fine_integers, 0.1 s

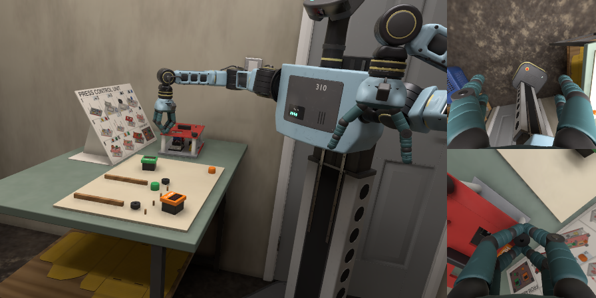R 290 -600 912, 0 0 -100, 100 -4 0, 0, tips 19 -2 130, 19 8 133, -19 3 130, -19 -4 130. L 301 300 1091, 0 0 -100, 48 -88 0, 112, tips 19 66 131, 19 -66 131, -19 -66 131, -19 66 131. Base. Camera 894 606 1237, -59 -76 -28, -80 59 9
28959,-59964,91174,-22654,-21764,66,0,1917,-222,12969,1857,811,13287,-1857,312,13050,-1857,-405,12950,30148,29976,109143,30433,7710,-28,11170,1857,6609,13105,1857,-6609,13104,-1857,-6609,13104,-1857,6611,13103,0,0,0

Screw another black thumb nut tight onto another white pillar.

28989,-59940,91195,-20907,-23436,72,0,1817,-371,12870,1857,111,12737,-1857,112,12800,-1857,-303,12800,30127,29970,109151,30428,7708,-20,11170,1857,6610,13104,1857,-6609,13104,-1857,-6609,13104,-1857,6614,13101,8,-4,2
